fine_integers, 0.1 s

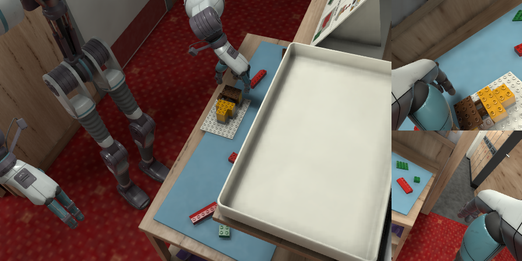R 428 -436 249, 1 1 -100, 100 1 1, 119, tips 21 -14 152, 30 130 154, 6 130 155. L 493 255 112, -9 -2 -100, -97 -21 9, 56, tips 21 -6 154, 21 -111 155, 8 -55 93. Base. Camera 1047 -470 1096, -44 40 -80, 78 62 -12
42782,-43554,24858,22070,22341,131,11900,2135,-1351,15194,2992,12960,15360,577,13027,15451,49312,25533,11186,23856,-19284,-846,5601,2127,-627,15352,2116,-11055,15479,848,-5480,9311,0,0,0

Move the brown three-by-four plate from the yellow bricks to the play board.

42794,-43554,24840,22072,22342,130,11900,2126,-1344,15195,2996,12954,15362,572,13023,15453,48952,25238,9888,23863,-19152,-1075,5558,2127,-527,15352,2216,-11056,15479,849,-5481,9323,-13,-5,0
